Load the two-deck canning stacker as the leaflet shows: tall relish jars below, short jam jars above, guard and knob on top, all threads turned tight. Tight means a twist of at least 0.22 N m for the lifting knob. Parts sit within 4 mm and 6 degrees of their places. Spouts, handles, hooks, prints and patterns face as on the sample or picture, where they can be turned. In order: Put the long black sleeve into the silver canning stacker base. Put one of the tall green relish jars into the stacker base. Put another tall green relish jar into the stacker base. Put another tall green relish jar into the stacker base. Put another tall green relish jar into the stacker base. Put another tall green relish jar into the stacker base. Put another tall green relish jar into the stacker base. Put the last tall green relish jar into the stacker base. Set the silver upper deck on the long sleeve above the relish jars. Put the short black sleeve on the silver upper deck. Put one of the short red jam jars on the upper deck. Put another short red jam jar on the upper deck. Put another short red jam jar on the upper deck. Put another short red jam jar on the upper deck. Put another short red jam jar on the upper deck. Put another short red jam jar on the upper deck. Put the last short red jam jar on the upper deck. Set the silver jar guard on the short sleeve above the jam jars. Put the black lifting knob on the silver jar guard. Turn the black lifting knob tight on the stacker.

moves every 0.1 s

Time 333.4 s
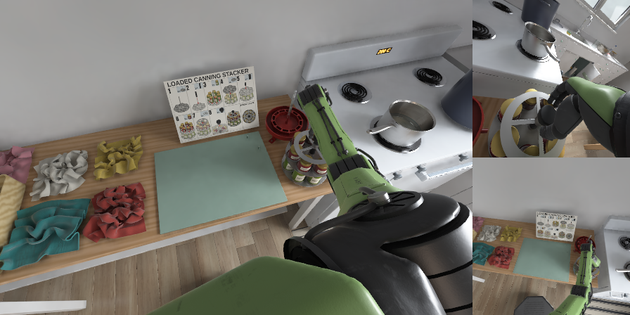C557 R580664381494600505599506490050t515514624i524579625m506579625r490540566e567610307 E475557

R497499502495442492500
R497500503491446490500
R496501503488450488500t500503500i499498500m500498500
R496501502489458487500t500505500i499495500m500496500
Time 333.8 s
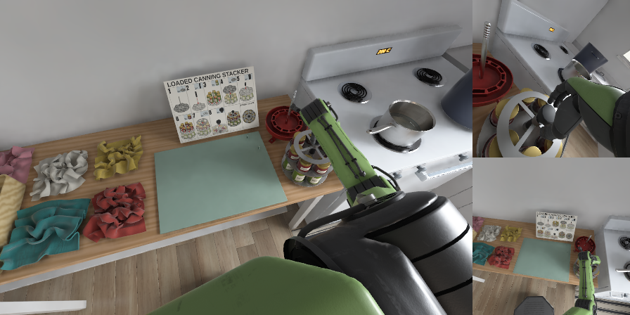C557 R580664381509599494578497562050t515514624i524579625m506579625r490540566e576613296 E475557

R496501501491465489500t500505500
R497501500495479493500t500505500i500496500m500496500
Rt500504500i500496500m500496500
Rt500504500i500496500m500496500
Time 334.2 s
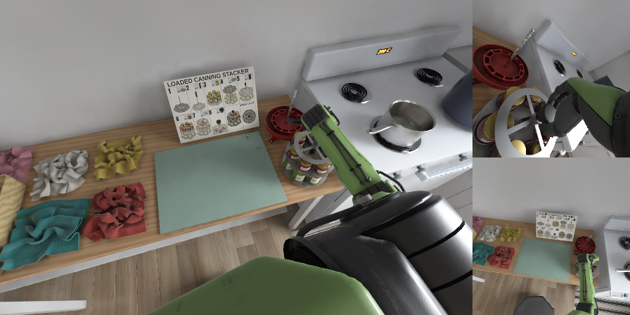C557 R580664381523597491553496585039t515520624i524574625m506574625r490540566e578613293 E475557

R499500501500502501500t500504500i500501500m500496500
R500500500502510504500t499500500i501500500m500501500
R501499499505522508500t500506499i500497500m500499500r500500499
R502499498509534511500t502512497i499493499m500495498r500500497
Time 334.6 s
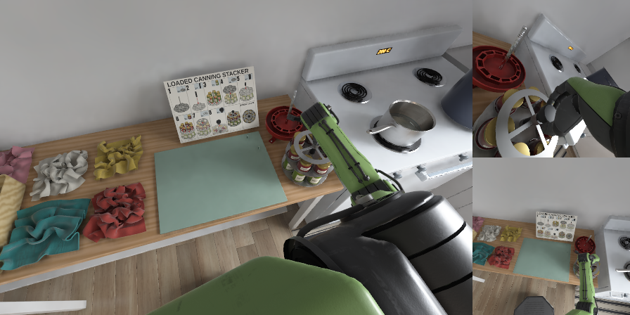C557 R580664381516598491565496576037t514522625i524574625m506573625r490540566e577613295 E475557

R503499499511542513500t501512497
R503500498511549512500t502512498i499493499m500493499r500500497
R502499498509554511500m500493499r500500497
R502500498505557508500t501513497m500494499
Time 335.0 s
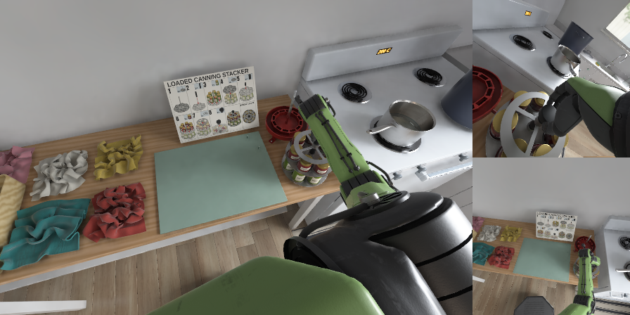C557 R580664381497600502598503519034t515523624i524572625m506571625r490540562e571612302 E475557

R501500499501557506500t501514497i499493499r500500497
R500500500498552504500t501516496r500501497
R499500500498545502500
R499500500499539501500t502517496m500494499r500501498
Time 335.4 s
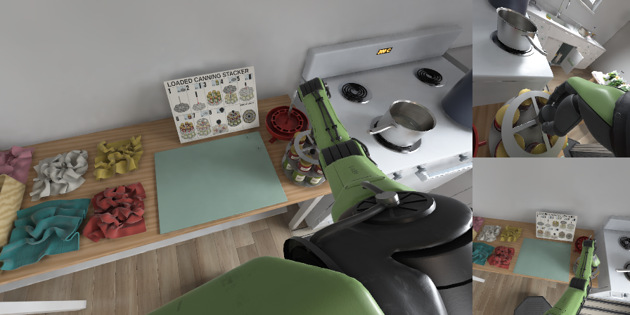C557 R580664381494600506585508448034t514522624i524571625m506571624r490541558e559603317 E475557

R499500500501534499500r500501498
R499500499502526498500t501509498i499496499m500497499r500500499
R499500499502514499500t500501500i500499500m500499500r500500501
R500500500500500500500t500499500i500501500m500502500
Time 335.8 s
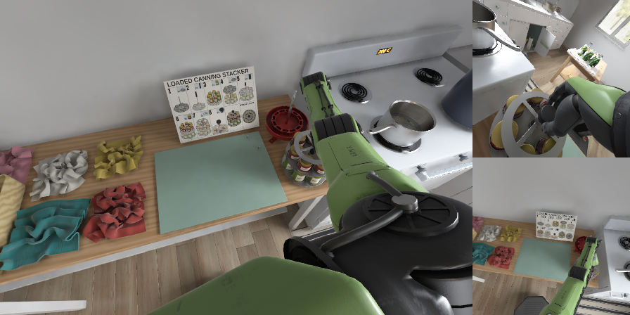C557 R580664380499600509560508420035t515521625i524571625m506571624r490541557e554594326 E475557

R501500501499483502500t499498500i500503500m500503500
R501500501499470502500t500497500i500504500m500504500
R501500501500462501500t500493500i500507500m500507500r500499502
R501500500501456499500m500505501r500499505
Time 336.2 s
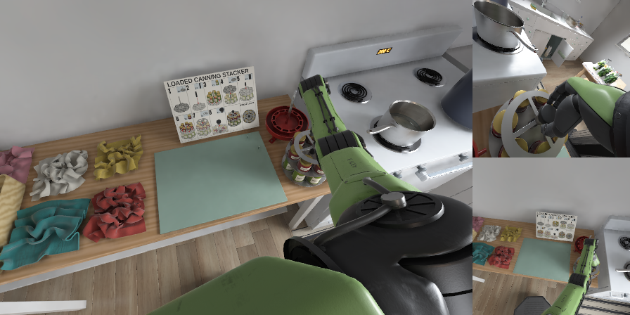C557 R580664381494600506584509446043t515518625i524576625m506576625r490541559e559603318 E475557

R501500499502450497500t500496500r500499505
R499500499501445495500i499501500m500501501r500500505
R498500501498443493500m500501500r500500503
R497500503493444491500r500500502
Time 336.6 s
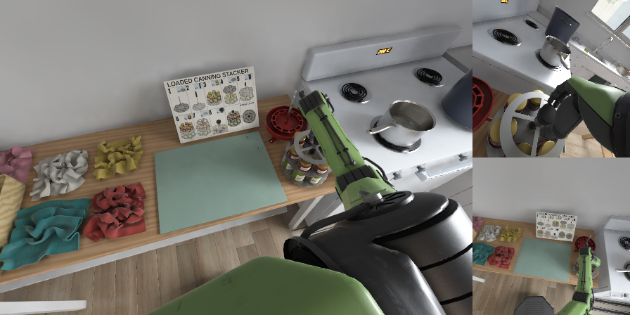C557 R580664381496600504600504509051t515514625i524580625m506579626r490540564e571612301 E475557

R496500503489447489500
R495501503488452487500t501506500i500495500m500495500r500500501
R496501502490461488500
R497501501493471490500i500495500m500495500
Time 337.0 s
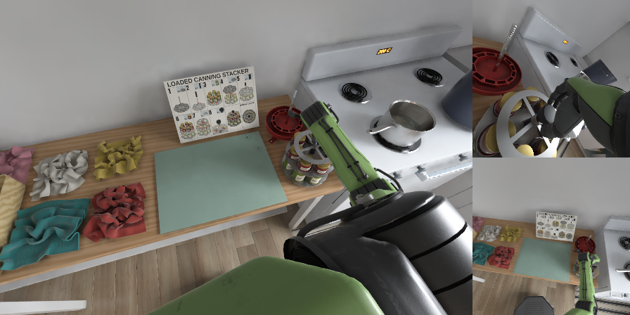C557 R580664381516598491564496576044t515518625i523576626m506576625r490540566e577613294 E475557

R498500500496484494500t500505500i500495500m500495500
R499500500499495498500t500505500i500495500m500495500
Rt500505500i500499500m500495500
R500501500501505502500t500501500i500498500m500499500
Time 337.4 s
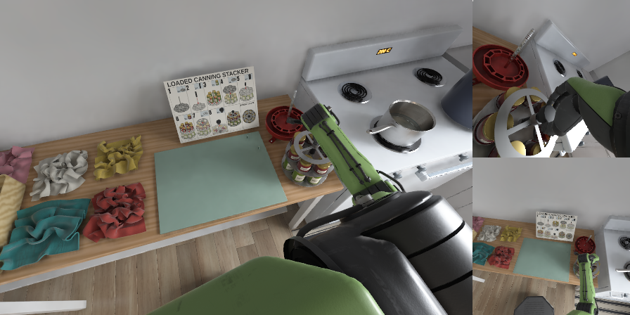C557 R580664381523597490553496585036t515521625i523573626m506572626r490540566e578613293 E475557

R501500499504515506500t501508498i500496499m500497499r500500499
R502500498507527509500t501515496i499492498m500494497r500500497
R502500498509538512500t502518496i499491498m500491497
R502500498511545513500t502516496i499491498r500500497
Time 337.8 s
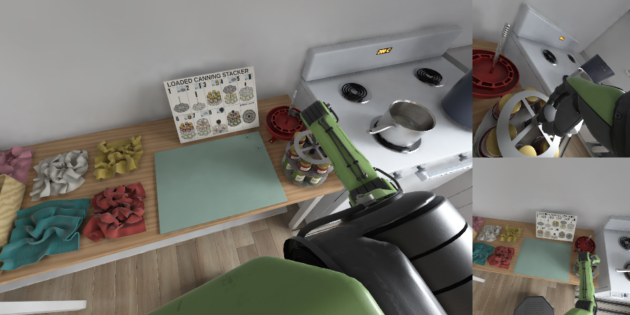C557 R580664381508599494579497562034t515523624i524572625m506572625r490540564e576613296 E475557

R502499498511551512500t502516496i499490498m499491498r500500497
R502500498508556510500
R501500499503558508500t502517496r500500497
R500500500499555505500
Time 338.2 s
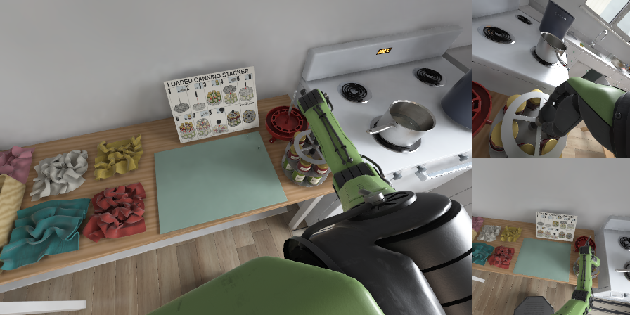C557 R580664381494600505599506490033t515522624i524571625m505570625r490540560e567610307 E475557

R499500500498548503500m501494498r500501497
R499500501498543502500
R499499501500537500500
R499499500502532499500t502516496i499493499m500495499r500501499
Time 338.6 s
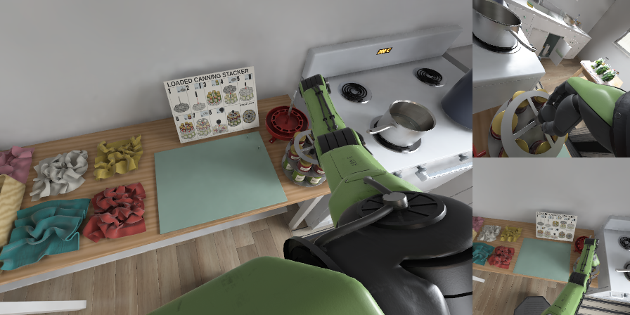C557 R580664381495600507574508433034t515522625i524571625m506570624r490541558e556599322 E475557

R499500500502521498500t501507499i499497500m500498500
R499500500502511499500t500499500i500501500m499500500r500500501
Rt500498500i500502500m500502500r500499501
Rt500497500i500503500m500503500
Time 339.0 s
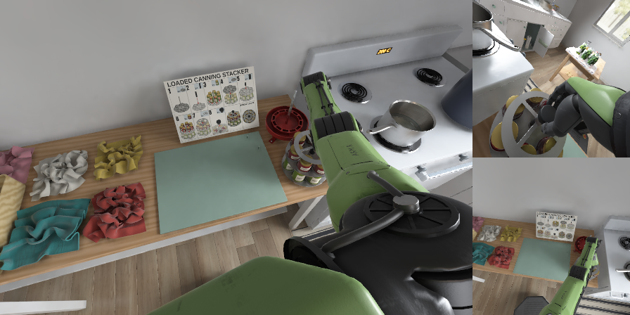C557 R580664381499600509559508420037t514520625i524572625m506571625r490542558e554593327 E475557

R500500501t500496500i500504500m500504500
Rt500493500i500506500m500506500r500499503
Rt500495500m500506501r500499505
Ri499503500r500499506
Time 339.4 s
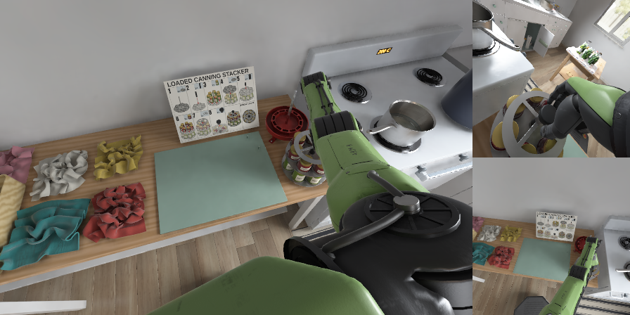C557 R580664381499600510559509420049t514514625i524578625m506577625r490540561e554593327 E475557

R500500500500499500500t501500500
R501500500499489501500r500500503
R501500500498477502500
R501500500498466501500
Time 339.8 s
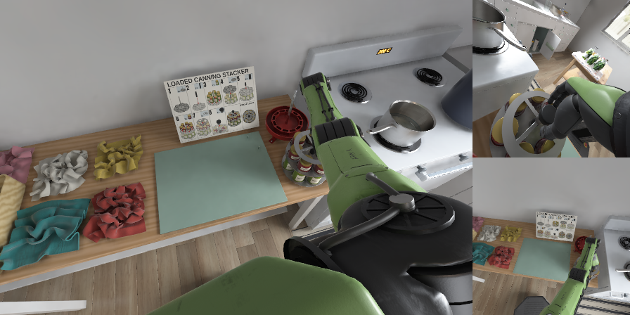C557 R580664381496600508571508430050t515514625i524579625m506579626r490540565e556598323 E475557

R501500499500460500500
R501500499502454498500
R500500500502448496500
R498500501500444494500
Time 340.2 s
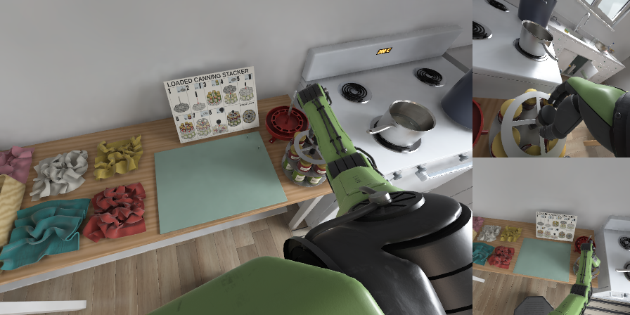C557 R580664381494600505599507486050t515514625i523579625m506579626r490540566e566610307 E475557

R497500502496443492500
R496500503491445490500
R496500503488449488500t500501500i500499500m500499500
R496501502489456487500t500505500i500495500m500495500
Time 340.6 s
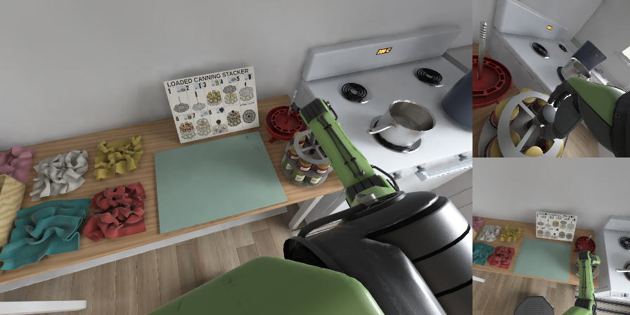C557 R580664381508600494580498560050t515514625i523579625m506579626r490540566e576613297 E475557

R496501501491464488500
R497501500494476492500t500505500i500495500m500495500
Rt500505500i500495500m500495500
Rt500505500i500495500m500495500
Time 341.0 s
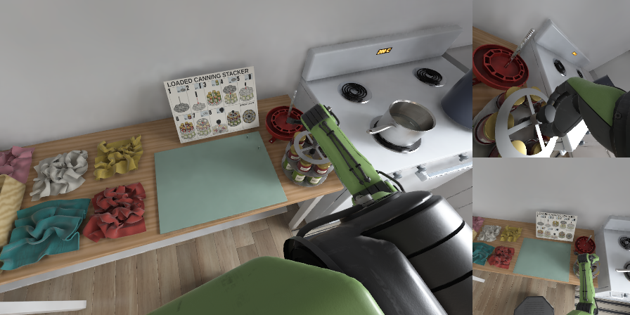C557 R580664381523597490553496585039t515520625i524574626m506573626r490540566e578613293 E475557

Rt500505500i500500499m500499500
R500500500502508503500t500501499i500499499m500498499
R501500499505520507500t500508498i500495499m500496498r500500499
R502499499508532511500t501514496i499491499m500492497r500500497
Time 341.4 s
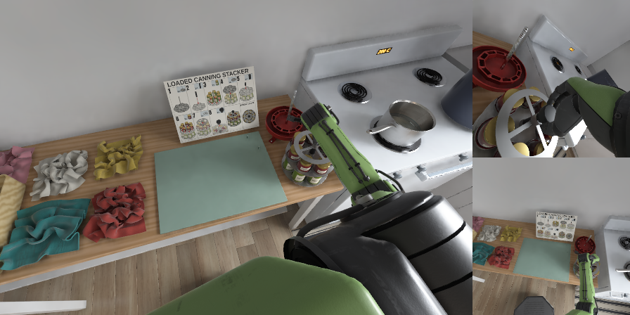C557 R580664381517598491563496578036t515522624i524573625m506572625r490540566e577613295 E475557

R502499499511541512500t502515497m500492498
R503499498511548512500t502511498i499493499m500493498r500500497
R502499498510553511500t503513498i499493499r500500497
R501500498506556509500t502514497
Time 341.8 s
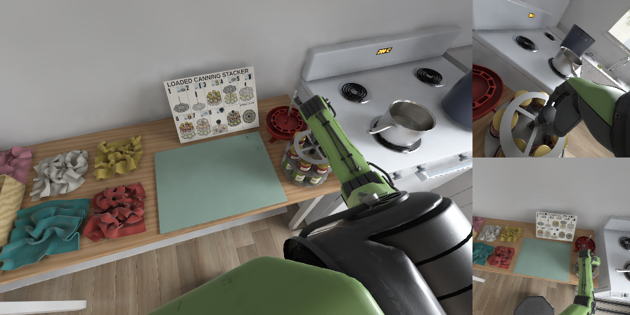C557 R580664381497600502597502523034t515522624i524571625m506570624r490540562e572612301 E475557

R500500499501557507500t502515497r500500497
R499500500498554505500t502517496i499492498m500494499r500501497
R499500501498549503500t501513497i499495499m500496500
R499500501499542501500t502515497i499493499m500495500r500501498
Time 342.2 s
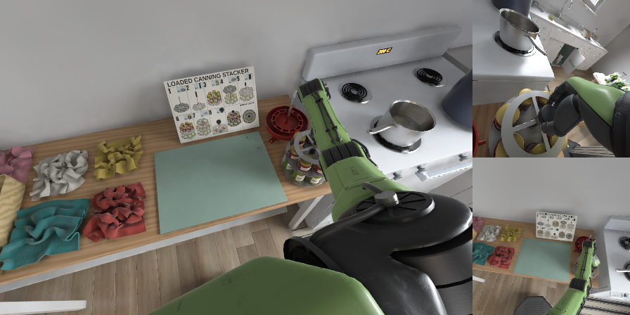C557 R580664381494600506586508449034t515522624i524571625m506570624r490541558e560604317 E475557

R499500500501536499500t502517496m500494499r500501498
R499500500502527498500t501509498i499496499m500496499r500500499
R499500500502515499500t500501500i500499500m500500499r500500501
R500500501501499500500t500499500i500501500m500502500
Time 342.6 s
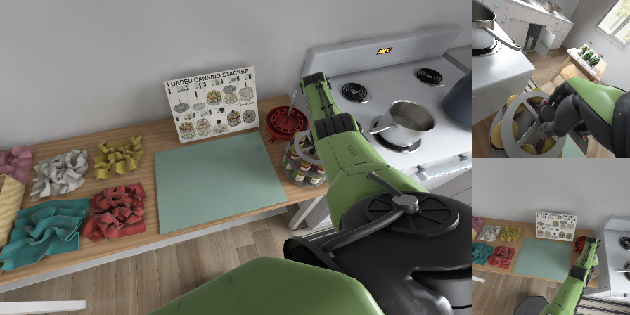C557 R580664381498600509560508420035t515521625i524572625m506570625r490541557e554593327 E475557

R501500501499483502500t500497500i500503500m500503500
R501501501499470502500t500496500i500504500m500504500
R501501501500462501500t500493500i500507500m500507500r500499502
R501501500501456499500t500495500i500505500r500499505
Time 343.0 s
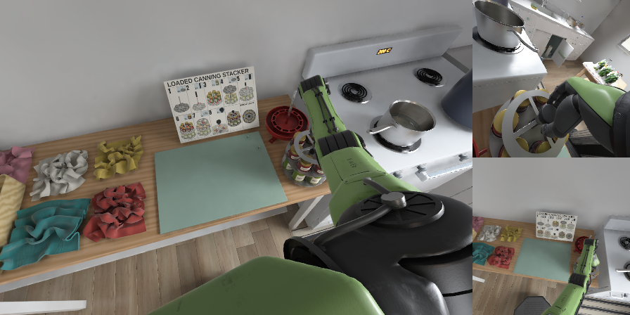C557 R580664381494600507584509446044t515517625i524577625m506575625r490541558e559603318 E475557

R501499499502450497500m500504501r500499506
R499499499501445495500r500500505
R498499501497443493500r500500503
R497500502493443491500r500500502
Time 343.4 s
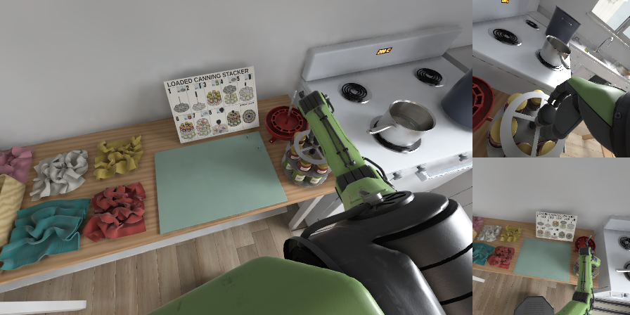C557 R580664381497600502598503519051t515514625i524579625m506580625r490540565e571612302 E475557

R496501503490447489500
R495501503489453488500t500505500i500495500m500495500
R496500502490461488500
R497501501493471490500t500505500i500495500m500495500
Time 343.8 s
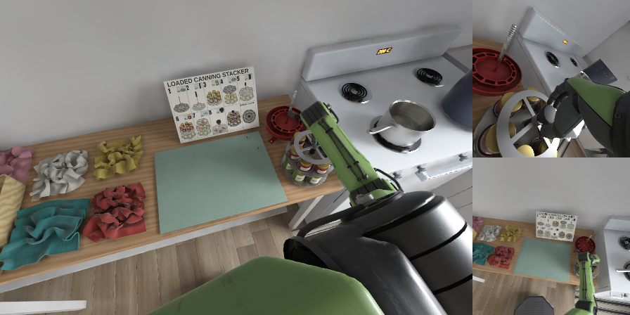C557 R580664381516598491564496577044t515517625i524576625m506576625r490540566e577613294 E475557

R498501500496484494500t500505500i499495500m500495500
Rt500504500i500495500m500495500
R500500500500500500500t500504500i500499500m500495500
R500500500501505502500t500501500m500500499
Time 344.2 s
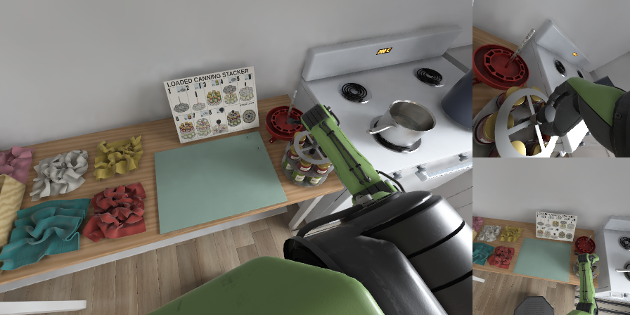C557 R580664381523597491552496585037t515521625i524572626m506572626r490540566e578613293 E475557

R500500499504516506500t500506499i499497499m500497499
R501500499507527510500t501512497i499493499m500494498r500500497
R503500498510538512500t502512497m500493498
R503499498511545512500t502512498i499492499m500492498r500500497
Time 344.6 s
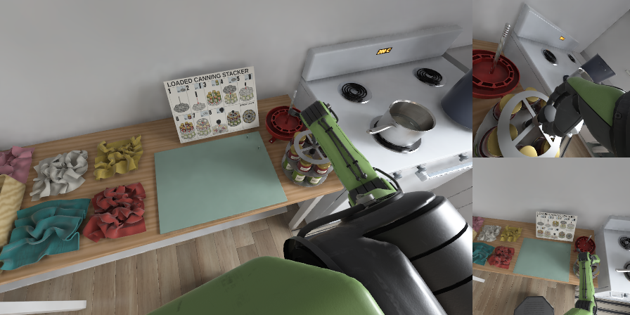C557 R580664381508600494578497562035t514523624i524572625m506572625r490540564e576613296 E475557

R503499498510552512500t502513497r500500497
R502500498508555510500t501514497i499492498
R500500499503557507500t501516496r500500497
R500500500499556505500r500500497
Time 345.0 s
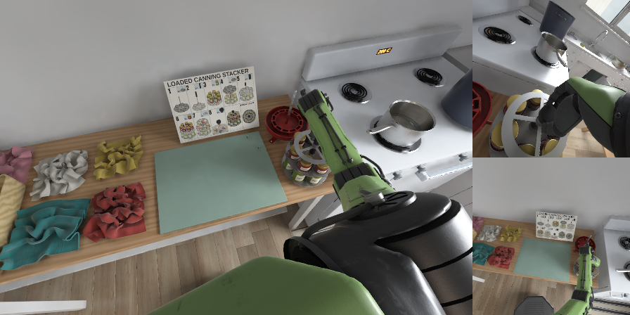C557 R580664381494600506599507490034t515521624i524571625m506570625r490540560e567610307 E475557

R499499500498550503500m500495499
R499499500498545501500t502517496m500494499r500501498
R498500500500538500500
R498500500502531499500t502513497i499495499m500496499
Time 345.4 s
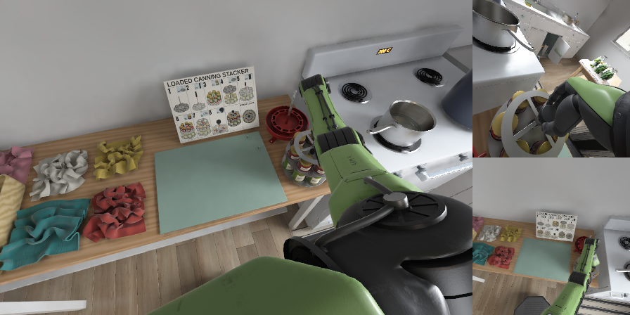C557 R580664381495600507573508432034t515522624i524571625m506570625r490541558e556598323 E475557

R499500500502519499500t500504500i500498500m500498500
R500500500501509499500t500499500i500501500m500501500r500499501
Rt499498500i500502500m500502500
Rt500497500i500503500m500504500
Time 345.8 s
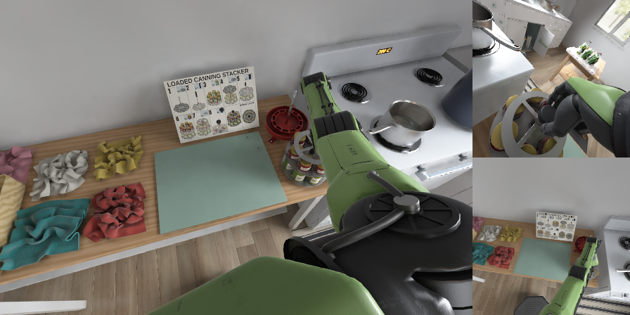C557 R580664381498600509559508420038t515519625i525572625m506571625r490540558e554593327 E475557

R500500501t500496500i500504500m500505500
Rt500495500i500506500m500506500r500500503
R500500501500500500500i499505500m500505500r500500505
Rr500500506
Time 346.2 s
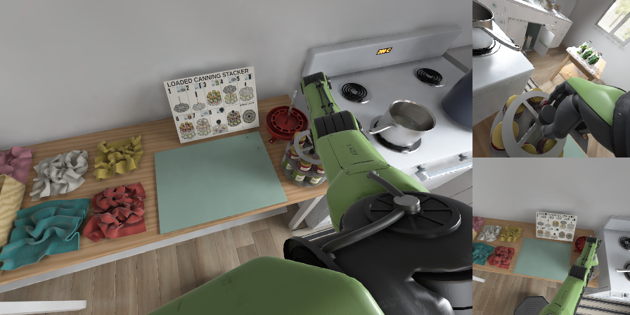C557 R580664381498600510559509420048t515515625i524578625m506578625r490540561e554593327 E475557

R500500500500498500500
R500500500499487501500r500500503
R500500500498474502500
R501500500499465501500
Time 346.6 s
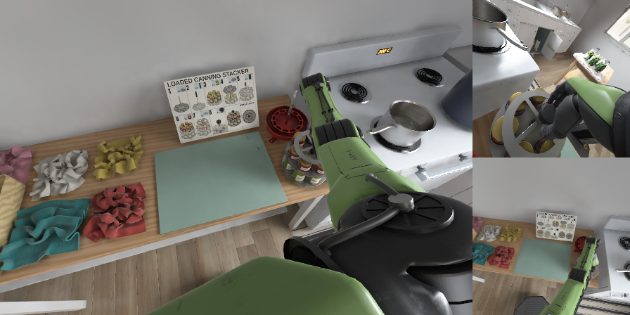C557 R580664381495600508573509432050t515514625i524579625m506579625r490540566e556598323 E475557

R501500500501459500500
R501500499502453498500
R499500500502447496500
R498500501499443494500
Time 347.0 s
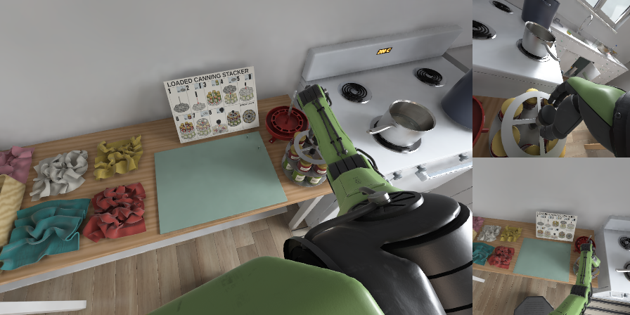C557 R580664381494600505599507490050t515514625i524579625m506579625r490540566e567610307 E475557

R497499502495442492500
R497500502491446489500
R496500503489450488500t500503500i500498500m500498500
R496501502489457487500t500505500i500495500m500496500
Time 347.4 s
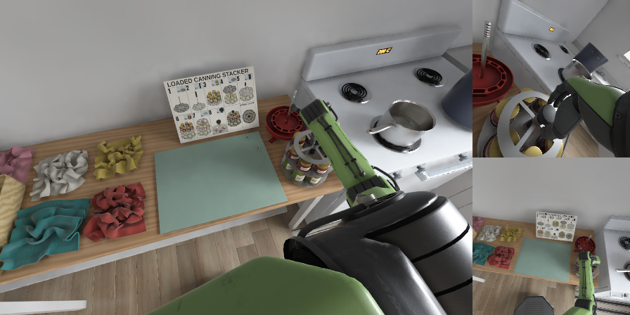C557 R580664381509599494578497562050t515514625i524579625m506579625r490540566e576613296 E475557

R496501502491465488500t500505500m500496500
R497501500495479493500t500505499i500495500m500496500
Rt500505499i500496500m500496500
Rt500504500i500496500m500496500
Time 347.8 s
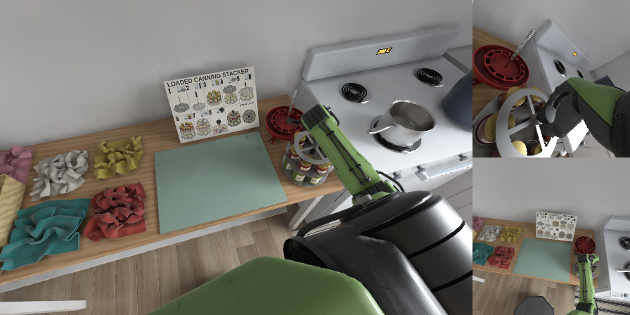C557 R580664381522597491553496585039t515520624i524574625m506574625r490540566e578613293 E475557

R500500500500502501500t500503500i500501500m500499500
R501500500502511504500i500498500m500499500
R501500499505522508500t501509498i499495499m500496499r500500498
R502500499509534511500t502512498i499493499m500494499r500500497
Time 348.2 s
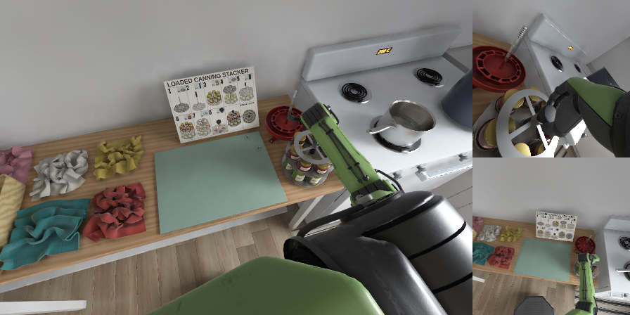C557 R580664381516598491565496576036t514522624i524573625m506573625r490540566e577613295 E475557

R503499499511542513500t502510498i499494499
R503499498511549512500t502511498i499492499m500493498r500500497
R502500498509554511500t502512497r500500497
R501500498505557508500
